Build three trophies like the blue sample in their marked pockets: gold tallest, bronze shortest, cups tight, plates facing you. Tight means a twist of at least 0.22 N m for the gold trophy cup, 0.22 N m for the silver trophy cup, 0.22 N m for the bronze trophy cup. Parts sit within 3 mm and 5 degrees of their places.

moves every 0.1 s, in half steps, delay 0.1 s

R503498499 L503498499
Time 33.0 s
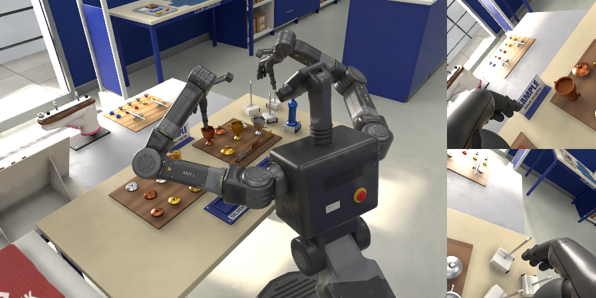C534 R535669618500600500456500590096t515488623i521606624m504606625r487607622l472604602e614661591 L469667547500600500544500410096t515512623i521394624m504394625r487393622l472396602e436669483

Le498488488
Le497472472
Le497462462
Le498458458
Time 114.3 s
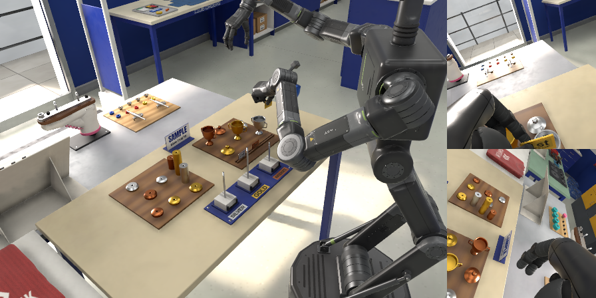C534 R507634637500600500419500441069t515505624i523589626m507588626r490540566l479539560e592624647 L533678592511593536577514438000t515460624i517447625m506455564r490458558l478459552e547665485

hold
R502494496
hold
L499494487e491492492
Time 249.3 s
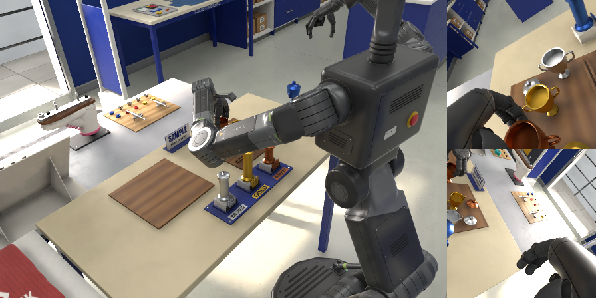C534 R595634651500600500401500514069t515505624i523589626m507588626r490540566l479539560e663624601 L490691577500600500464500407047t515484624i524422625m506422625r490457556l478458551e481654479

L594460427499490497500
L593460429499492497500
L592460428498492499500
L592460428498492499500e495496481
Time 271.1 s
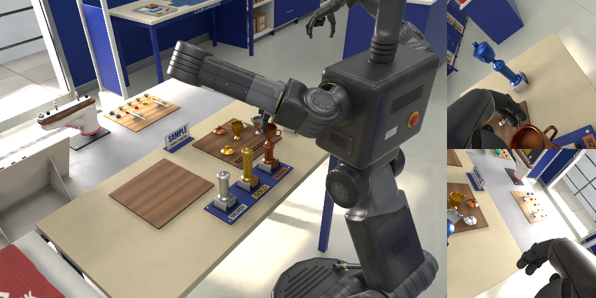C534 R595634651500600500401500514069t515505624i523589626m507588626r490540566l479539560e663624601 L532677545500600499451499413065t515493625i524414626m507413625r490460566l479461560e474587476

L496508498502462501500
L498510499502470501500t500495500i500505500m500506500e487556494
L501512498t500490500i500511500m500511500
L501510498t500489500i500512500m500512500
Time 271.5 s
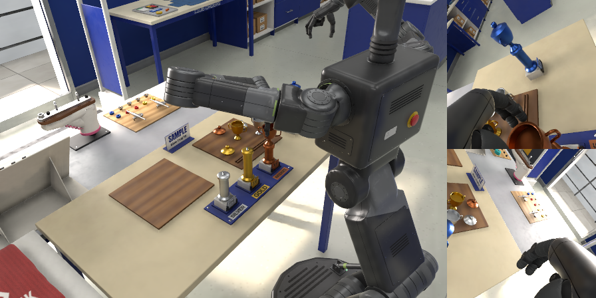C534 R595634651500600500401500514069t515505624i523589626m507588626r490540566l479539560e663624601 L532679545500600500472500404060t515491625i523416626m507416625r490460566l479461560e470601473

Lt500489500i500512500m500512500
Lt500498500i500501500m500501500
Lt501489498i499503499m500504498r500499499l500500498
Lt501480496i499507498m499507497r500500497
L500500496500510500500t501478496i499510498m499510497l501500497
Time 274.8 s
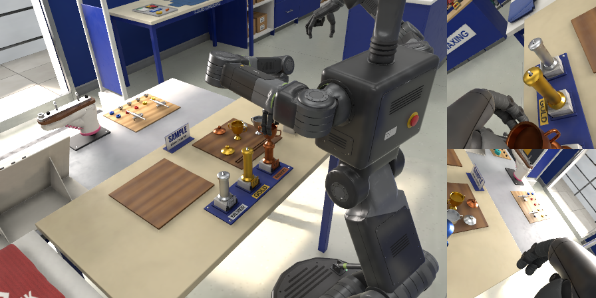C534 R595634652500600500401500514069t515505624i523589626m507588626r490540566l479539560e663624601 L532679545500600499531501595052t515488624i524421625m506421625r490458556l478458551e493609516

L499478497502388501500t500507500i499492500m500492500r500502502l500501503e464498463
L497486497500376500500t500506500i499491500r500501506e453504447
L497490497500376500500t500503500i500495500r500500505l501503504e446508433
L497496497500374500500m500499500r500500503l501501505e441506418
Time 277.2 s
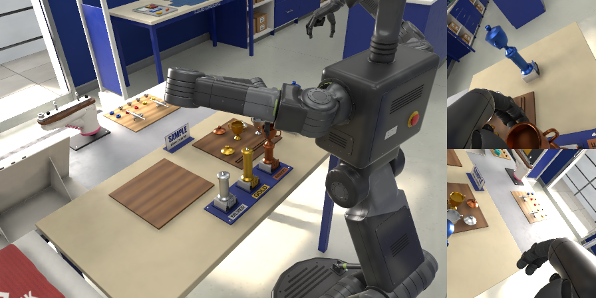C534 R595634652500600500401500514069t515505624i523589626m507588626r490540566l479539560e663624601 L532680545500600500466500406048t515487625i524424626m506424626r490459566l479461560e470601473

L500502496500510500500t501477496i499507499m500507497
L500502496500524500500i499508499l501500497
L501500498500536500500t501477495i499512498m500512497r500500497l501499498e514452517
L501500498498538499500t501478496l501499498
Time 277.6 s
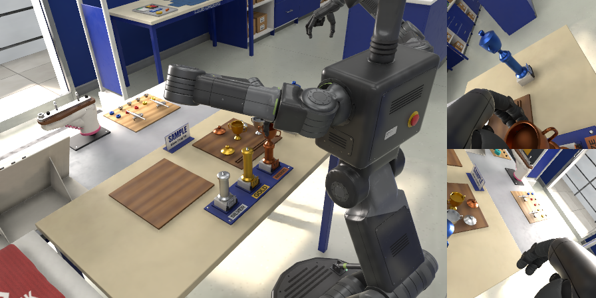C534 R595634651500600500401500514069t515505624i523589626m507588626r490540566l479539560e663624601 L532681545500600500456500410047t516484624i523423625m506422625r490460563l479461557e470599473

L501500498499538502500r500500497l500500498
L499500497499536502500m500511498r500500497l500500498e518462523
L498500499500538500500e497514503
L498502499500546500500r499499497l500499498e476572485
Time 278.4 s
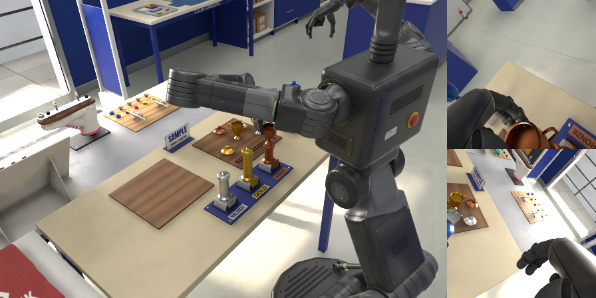C534 R595634651500600501401500514069t515505624i523589626m507588626r490540566l479539560e663624601 L532681545500600500410500457046t516485624i524423625m506423625r490459557l478459552e470603476

L501502498499610502500
L501502498498624499500t499478495r500499499e536530598
L501502498498626499500
L501502498499626502500e554508602
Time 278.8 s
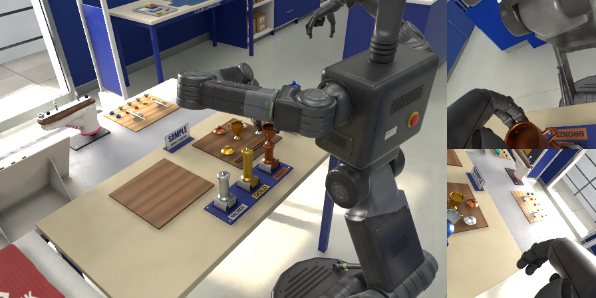C534 R595634652500600500401500514069t515505624i523589626m507588626r490540566l479539560e663624601 L532681545500600500405500532046t516484624i524423625m506423625r490458556l478458551e474611489

L501502498499628502500
L499502497499626502500e562496585
L499502497499626502500e557490570
L501502498501626503500e552486557
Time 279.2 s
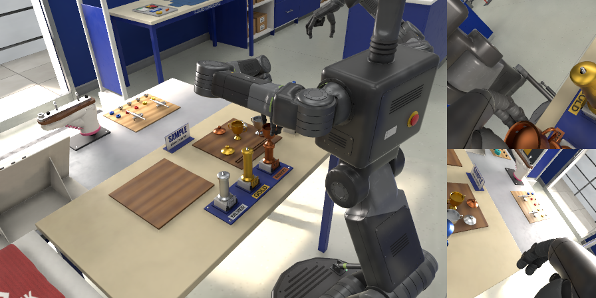C534 R595634652500600500401500514069t515505624i523589626m507588626r490540566l479539560e663624601 L532681545501600500466501594046t516485624i524424625m506423625r490457556l478458550e485612507

L501502498501618503500t499483497i499508499m500508498e546484546
L501500498501576503500t500494500i500503500m500503500
L502496496t500501500i500499500m500499500
L501492498500506500500t500501500i500499500m500499500
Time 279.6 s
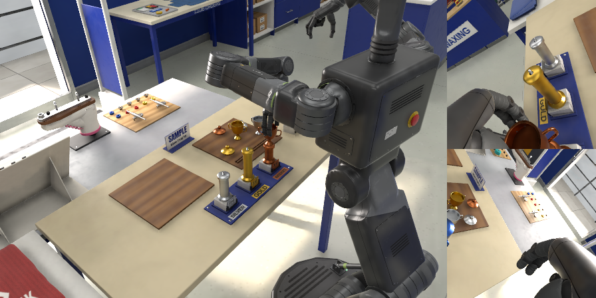C534 R595634651500600500401500514069t515505624i523589626m507588626r490540566l479539560e663624601 L532681545500600500532500595048t516485624i524423625m506423625r490457556l478458550e493609516

L499486497500494500500t499501500i500498500m500498500
L499478497502456501500t499502500i500498500m500498500
L499474497502416501500t499505500i500495500m500495500r500501502l500501501e474494474
L499480497500394500500t500507500i499492500m500493500r500503503l501503503e466498464
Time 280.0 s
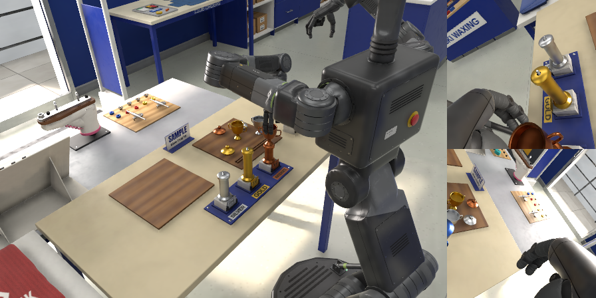C534 R595634652500600500401500514069t515505624i523589626m507588626r490540566l479539560e663624601 L532678545499600500512500599053t515488624i524420625m506420625r490457556l478458550e492608515

L499486497500390500500t500505500r500502506l500501504e459504454
L499494497501388498500t500502500i500497500r500501504l500501503e450510439
L497498497501388498500r500500503l500501505
L498498495501390498500r500500502l501501504e452500425
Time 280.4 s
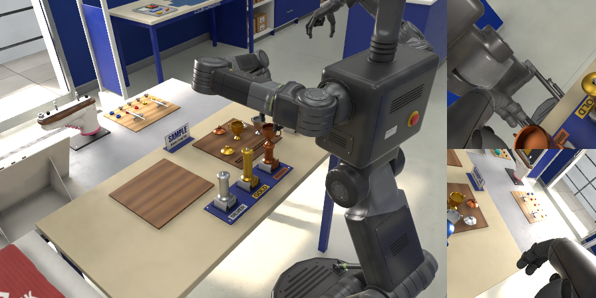C534 R595634652500600500401500514069t515505624i523589626m507588626r490540566l479539560e663624601 L532675545499600500439500579065t515493624i523413625m506413625r490460561l478460555e484609506

L500498496503390499500r500500502l501500504
L502498496502388501500r500500502l501500502e456490409
L500496496501388498500r500500502e463478408
L499498497503390499500r500500502l500500501
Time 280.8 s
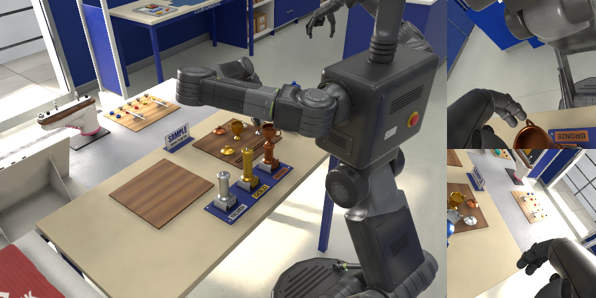C534 R595633651500600500401500514069t515505624i523589626m507588626r490540566l479539560e663624601 L532675545499600499401499512065t515493624i524413625m506413625r490460564l479461559e474608489

L499502497503392499500r500500502e485456428
L501498498503414499500m501500500
L502498496503438499500
L502500496502450501500e514444497
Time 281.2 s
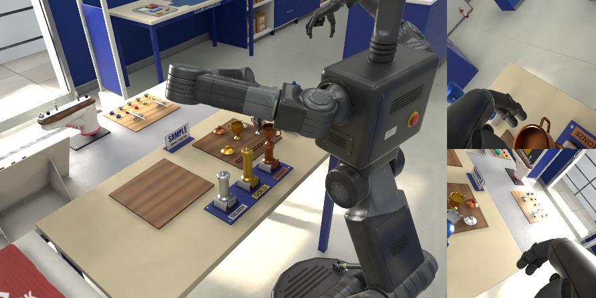C534 R595634651500600500401500514069t515505624i523589626m507588626r490540566l479539560e663624601 L531676545500600500416500446065t515493624i524413625m506413625r490460566l479461560e470599475

L501502498500452500500e528418516
L501502498500456500500
L502504494500462500500e523448517
L503506493500466500500
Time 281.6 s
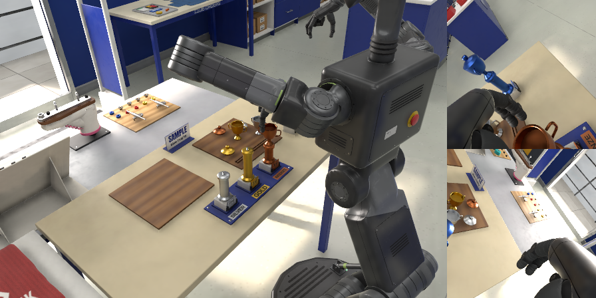C534 R595634652500600500401500514069t515505624i523589626m507588626r490540566l479539560e663624601 L532676545500600500437500422065t515493624i524413625m507413625r490460566l479461560e475584477

L500508496501466498500
L496506498501466498500e469572476
L496508498500464500500e470578478
L498506499500466500500t500499500i500501500m500501500e480570487
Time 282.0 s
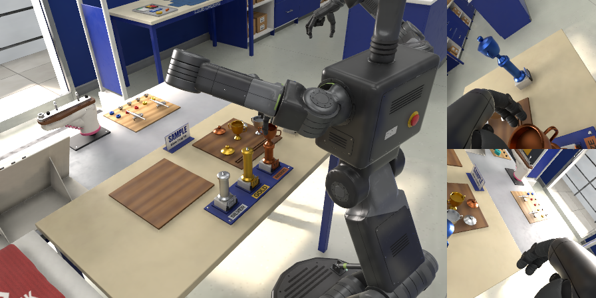C534 R595634651500600500401500514069t515505624i523589626m507588626r490540566l479539560e663624601 L532678545501600499458500409065t515493624i524413625m507413625r490460566l479461560e472591475

L500508500502476501500t500493500i500507500m500507500
L501512498t500488500i500512500m500512500
L502510496t500488500i500512500m500512500
L499504497500500500500t500494500i500511500m500510500
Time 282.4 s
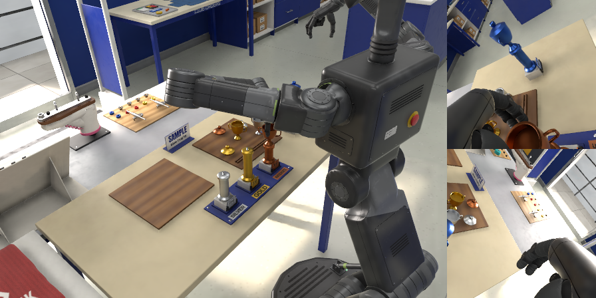C534 R595634652500600500401500514069t515505624i523589626m507588626r490540566l479539560e663624601 L532681545500600500471500404050t515486625i524422625m507422626r490460566l479461560e470602473

Li500500499m500501499r500500499l500500499
Lt501486498i499503499m499504498r500500497l500500497
Lt501477496i499506499m499507497l501500497
L500500496500512500500t501479496r500500497
L499500497500528500500t501477495i499511498m500512497r500500497l501499497
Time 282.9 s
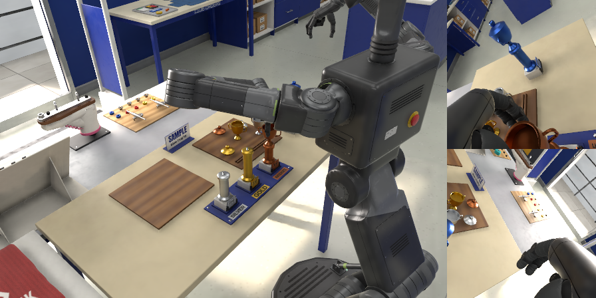C534 R595634651500600500401500514069t515505624i523589626m507588626r490540566l479539560e663624601 L532681545500600500471500404047t515485624i524423625m506422625r490460564l479461557e470602473

L501500498500538500500t501478496i499512498m500513497
L501500498500540500500r500500497e520440524
L500500496500540500500r500500497l500500498
L499500497499540502500e523450527
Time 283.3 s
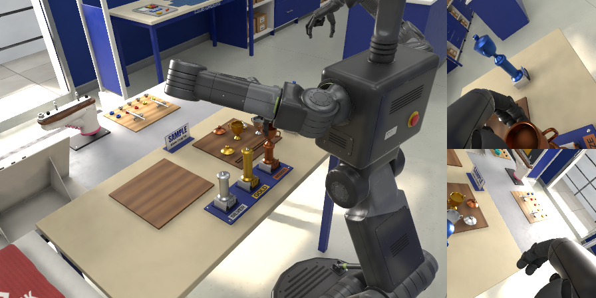C534 R595634651500600500401500514069t515505624i523589626m507588626r490540566l479539560e663624601 L532681545500600500450500414046t516484624i524424625m506423625r490460560l479460555e472595475

L498500499499538502500m500512498r500499498l500500498e504498511
L499500497500538500500
L497502497501540498500e478568486
L497502497500540500500t499477495m500511497r499499499l500499499
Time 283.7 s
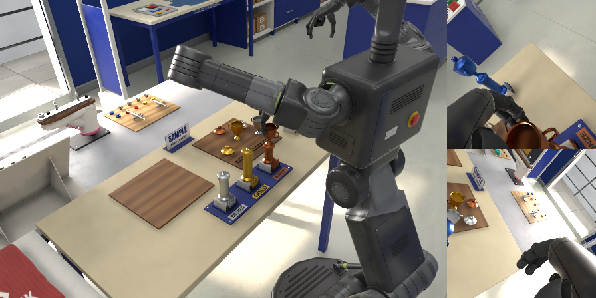C534 R595634652500600500401500514069t515505624i523589626m507588626r490540566l479539560e663624601 L532681545500600500428500431046t516485624i524424625m506423625r491459558l479460552e473592477

L499500497500540500500
L501502498500552500500
L499502497499576502500r500499499l500499499
L499502497499596502500e512548558
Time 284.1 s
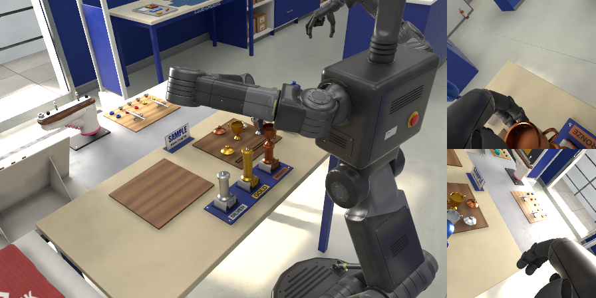C534 R595634651500600500401500514069t515505624i523589626m507588626r490540566l479539560e663624601 L532681545500600500410500456046t516485624i524424625m506423625r490459557l478459552e470603477

L499502497498606499500
L499502497497610501500e536518589
L501502498499612502500
Re498504499 L501502498499612502500e550506591
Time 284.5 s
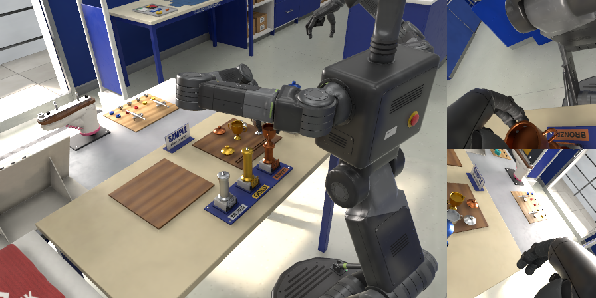C534 R595634652500600501401500514069t515505624i523589626m507588626r490540566l479539560e663624601 L532681545501600500403501526046t516485624i524424625m506423625r490458556l478458551e474611490

L499502497499614502500
L499502497501614503500e556494578
L499502497501614503500
L499502497501612503500e553488560
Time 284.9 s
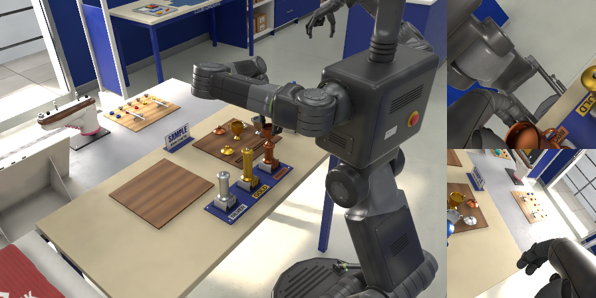C534 R595634652500600500401500514069t515505624i523589626m507588626r490540566l479539560e663624601 L532681545501600500451500587046t515485624i524424625m506423625r490458556l478458551e484612506

Re502494501 L501502498501612503500
L501500498501596503500t500486498i499506499m500507499
L501498498501556503500t500498500i500501500m500501500
L499496497t500501500i500499500m500499500
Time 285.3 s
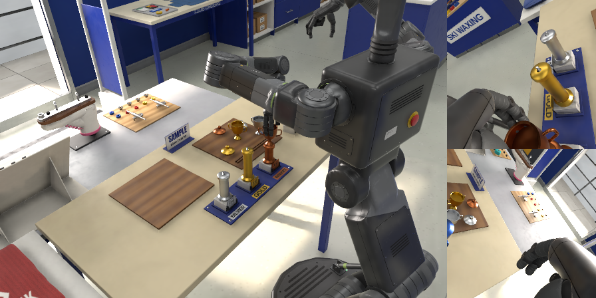C534 R595633652500600501401500514069t515505624i523589626m507588626r490540566l479539560e663624601 L532681545501600500524500597047t516485624i524424625m506423625r490458556l478458551e493608516

L498492499t499502500i500499500m500499500
L499484497502484501500t499502500i500498500m500498500
L499476497502442501500t499502500i500498500m500498500
L499474497502406501500t500506500i500493500m500493500r500501502l500501502e470500470
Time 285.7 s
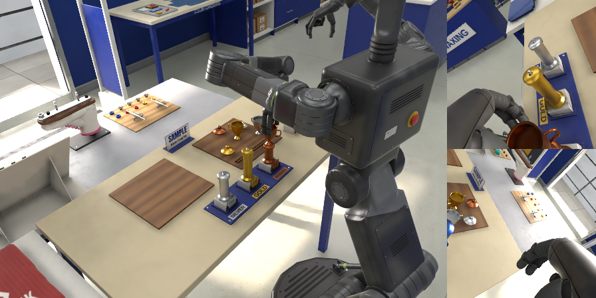C534 R595634652500600500401500514069t515505624i523589626m507588626r490540566l479539560e663624601 L532679545500600500529500596052t516488624i525421625m506421625r490458556l478458551e493608516

L499482497500392500500i499491500m500493500r500501504l500501503e463502460
L499490497500390500500t500504500i499493500l501502506e458504451
L497496497501388498500i499498500r500501506l500501504e452508440
L497496497501388498500l500500503
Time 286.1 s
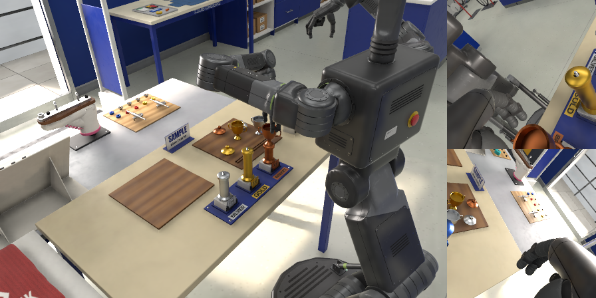C534 R595634652500600500401500514069t515505624i523589626m507588626r490540566l479539560e663624601 L532676545499600500459500591065t515493624i524413625m506414625r490459560l478460554e486608508

L500498496501388498500r500501505l500500502e448500417
L500500496501390498500i500501500r500500502
L500498496502390501500r500500502e460486411
L500498496502390501500l501500501e469474415
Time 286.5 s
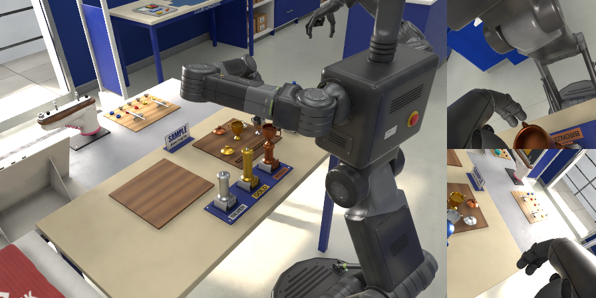C534 R595634651500600500401500514069t515505624i523589626m507588626r490540566l479539560e663624601 L532676545500600499406500534066t515493624i523413625m506413625r490460565l478460558e475608492

L499498497503390499500
L499498497503398499500e488452436
L502500496503422499500l500501501
L502500496503444499500e510444487
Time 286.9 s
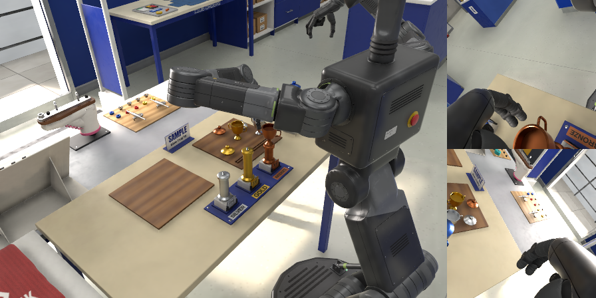C534 R595634651500600500401500514069t515505624i523589626m507588626r490540566l479539560e663624601 L531676545500600499409499459065t515493624i524413625m506413625r490460566l479460559e470601476

L501502498501454498500
L501500498500454500500e534414521
L502502496500458500500e541410531
L502504494500464500500e528446521
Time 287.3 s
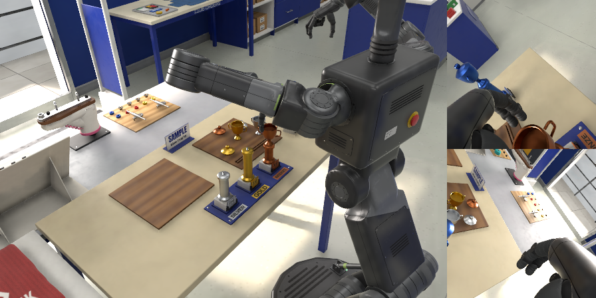C534 R595634651500600500401500514069t515505624i523589626m507588626r490540566l479539560e663624601 L532677546500600500430500428065t515493624i524413625m506413625r490460566l479461559e474588476

L502506494500468500500
L500506496500470500500
L496506498500470500500e466570477
L497506497500470500500
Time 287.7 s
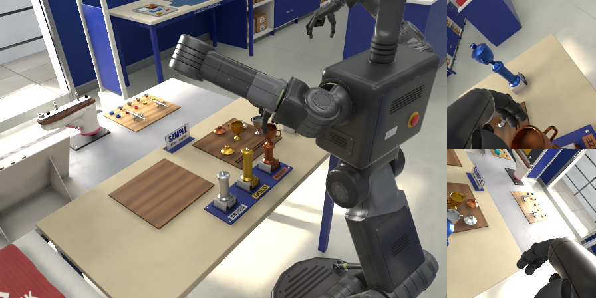C534 R595634652500600500401500514069t515505624i523589626m507588626r490540566l479539560e663624601 L532678545500600499449500414065t515493624i524413625m506413625r490460566l479461559e475586477

L498506499502470501500e477568483
L501506498502472501500t500497500i500504500m500503500
L501510498502482501500t500491500i500509500m500509500
L501510498t500488500i500512500m500512500
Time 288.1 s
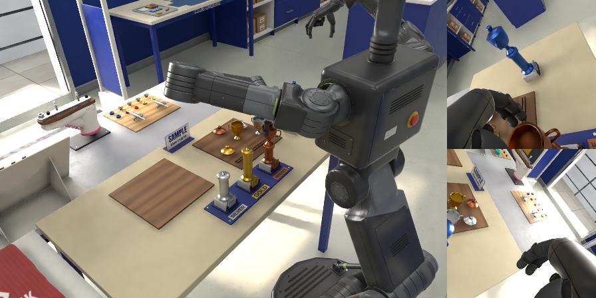C534 R595634651500600500401500514069t515505624i523589626m507588626r490540566l479539560e663624601 L532680545500600500468500405064t515493624i523414625m506414625r490460566l479461559e470599473

L499508497500500500500t500489500i500512500m500512500
Lt500501500i500499500m500500499
Lt500492499i500501500m500502499r500500498l500500499
L498502495500504500500t501483497i499505499m500505498r500500497l501500497
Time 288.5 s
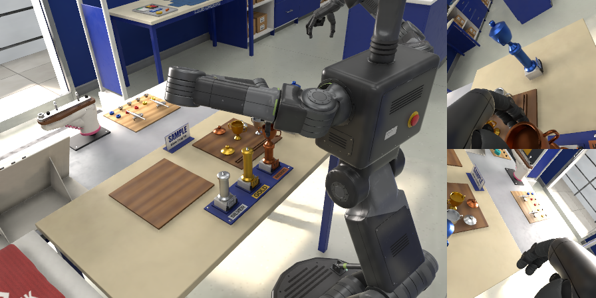C534 R595634651500600500401500514069t515505624i523589626m507588626r490540566l479539560e663624601 L532681545500600500471500404049t515487625i524424626m506423626r490460566l479461559e470601474

L500500496500518500500t501478496i499510498m500509498
L499500497500530500500t501480497r500500497l501499497
L501500498500538500500t500479496i499513498m499513497r500500497l501499497
L502500496500540500500r500500497
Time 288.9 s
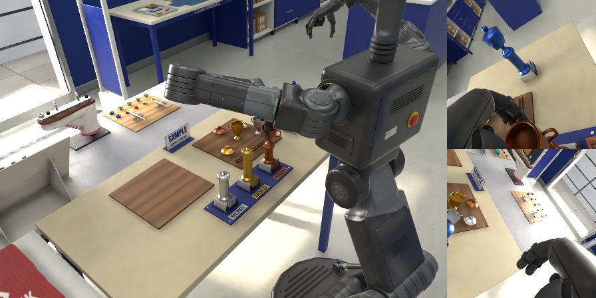C534 R595634651500600500401500514069t515505624i523589626m507588626r490540566l479539560e663624601 L532681545500600500460500408047t516484624i524423625m506422625r490460563l479461556e470598474

L502500496498540499500t500478496m500512498r500500497l500500498
L499500497500538500500r500500497l500500498e524454530
L498500499502536501500e501500507
L499500497500536500500
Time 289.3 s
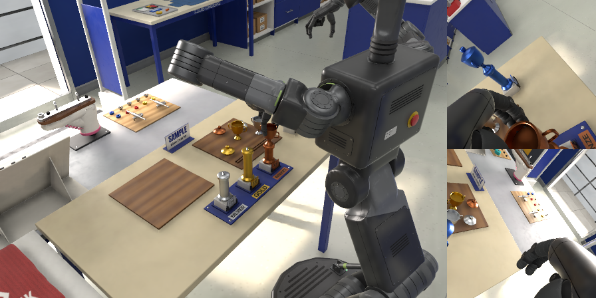C534 R595634652500600500401500514069t515505624i523589626m507588626r490540566l479539560e663624601 L532681545500600500437500423046t515485624i524424625m506423625r490460559l479460553e475587479

L499500497498536499500i499511498r500499498l500499499e475572483
L499500497500536500500e480576487
L499500497500536500500
L499500497500544500500r499499499l500499499
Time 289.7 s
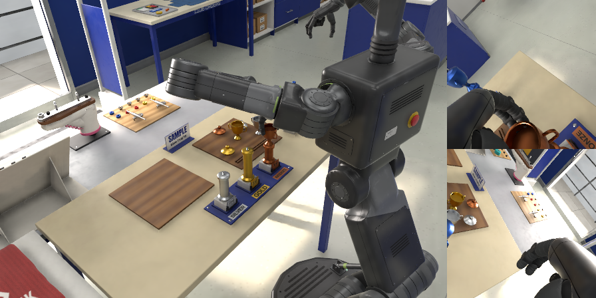C534 R595634651500600500401500514069t515505624i523589626m507588626r490540566l479539560e663624601 L532681545500600500419500441046t515485624i524424625m507423625r491459557l479459552e471599476

L499502497499568502500
L499502497499594502500
L499502497498608499500r500498499e523540577
L499502497498610499500
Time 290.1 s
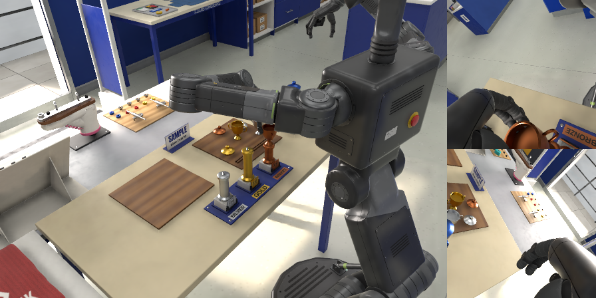C534 R595634651500600500401500514069t515505624i523589626m507588626r490540566l479539560e663624601 L532681545500600500401500484046t516485624i524424625m507423625r490459556l478458551e471609481

L499500497499612502500e539514591
L501502498499614502500
L501502498499612502500e554502588
L501502498501612503500
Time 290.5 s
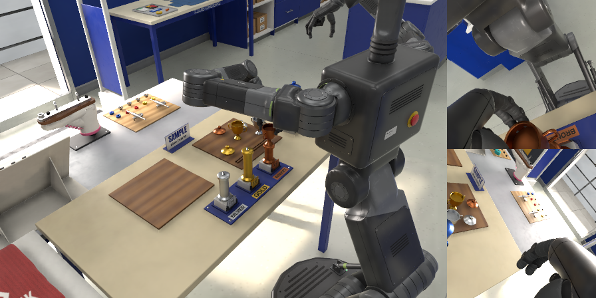C534 R595634652500600501401500514069t515505624i523589626m507588626r490540566l479539560e663624601 L532681545501600500419501559046t516485624i524424625m507423625r490457556l478458551e478613498

L499502497501612503500e553488569
L499502497501612503500
L499502497501612503500e548484551
L501500498501604503500t500484497i499508499m500508498
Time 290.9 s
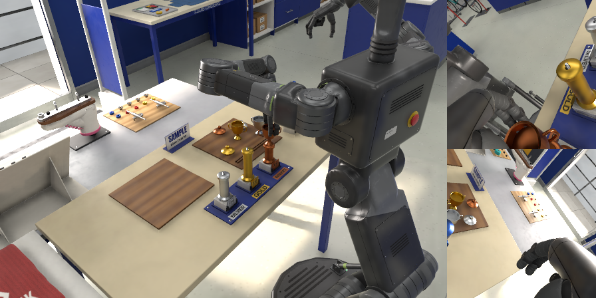C534 R595634652500600500401500514069t515505624i523589626m507588626r490540566l479539560e663624601 L532681545501600500484500599046t516485624i524424625m507423625r490457556l478458551e488612511

L501500498501564503500t500495500i500502500m500502500
L501496498501526503500t500501500i500499500m500499500
L499492497t499501500i500499500m500499500
L498486499501490503500t499502500i500498500m500498500
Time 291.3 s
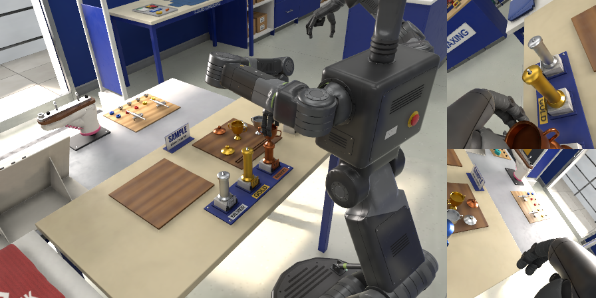C534 R595634652500600500401500514069t515505624i523589626m507588626r490540566l479539560e663624601 L532681545500600499532500595049t517486625i525423625m507423625r490457556l478458551e493609516

L499478497502450501500t499502500i500498500m500498500
L499474497502412501500t499505500i500494500m500494500r500501502l500501501e474496474
L499480497500392500500t499506500i499491500m500491500r500502504l500501504e463498460
L499486497500390500500t499504500m500494500l500501503e458502451
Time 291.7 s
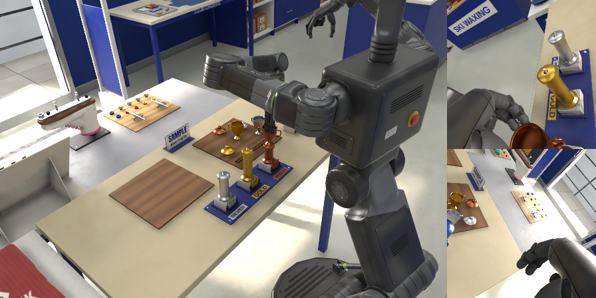C534 R595634652500600500401500514069t515505624i523589626m507588626r490540566l479539560e663624601 L532677545500600500501500600055t516489625i525419625m507419626r490457556l478459551e490609513

L499492497501388498500i499497500r500501506l501501505e452504440
L497498497501390498500l500500503e449508430
L499498497501390498500i500501500r500500504l500500503
L500500496501388498500r500500502l500500502e451498412
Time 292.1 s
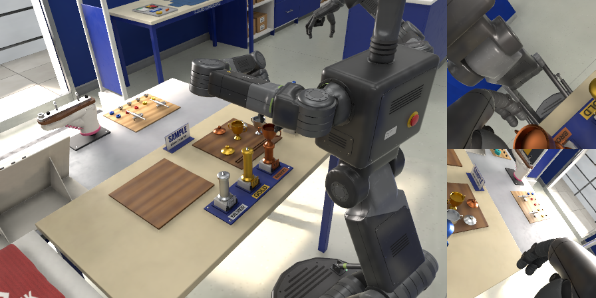C534 R595634652500600500401500514069t515505624i523589626m507588626r490540566l479539560e663624601 L532676545499600500430500571066t515493625i524413625m507413626r490459563l478460556e481609501

L500498496500390500500r500500502
L500498496502388501500e466476412
L500500496503388499500r500500502l501500501
L500498496503394499500e486454431
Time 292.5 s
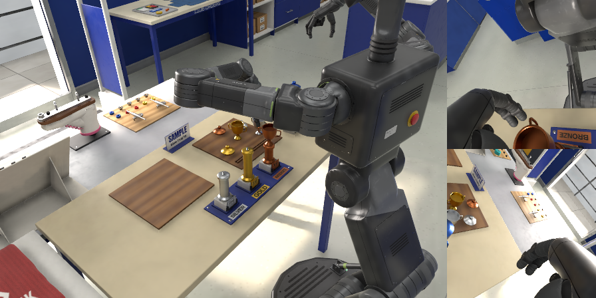C534 R595634651500600500401500514069t515505624i523589626m507588626r490540566l479539560e663624601 L532676545499600499400499500065t515493625i524413625m507413626r490459565l478460558e472607484

L501496498503418499500l500501501
L501500498503442499500l500501501
L501502498500452500500e513442499
L501502498500454500500
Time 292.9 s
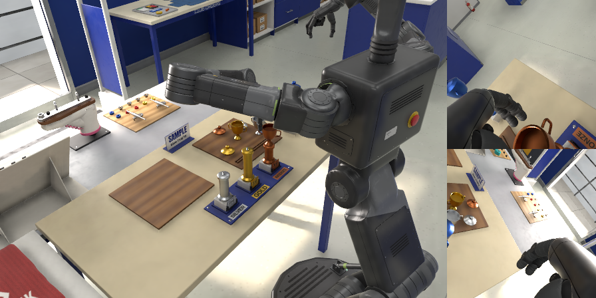C534 R595634651500600500401500514069t515505624i523589626m507588626r490540566l479539560e663624601 L532676545500600500418500442065t515493625i524413625m507413626r490459566l478461560e470598474

L502502496502456501500e521440511
L503506493500458500500e506482502
L502508494501458498500e489530491
L499508497501458498500e477564482
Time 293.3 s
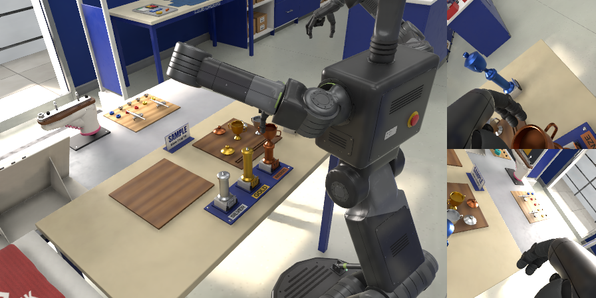C534 R595634652500600500401500514069t515505624i523589626m507588626r490540566l479539560e663624601 L532677545500600499440499420065t515493625i524413625m507413626r490459566l479461560e474588475

L496510498500458500500e476578481
L496508498502460501500t500499500i500502500m500502500e483572488
L499510497502472501500t500493500i500508500m500508500e491550496
L501512498t500489500i500512500m500512500e496528500
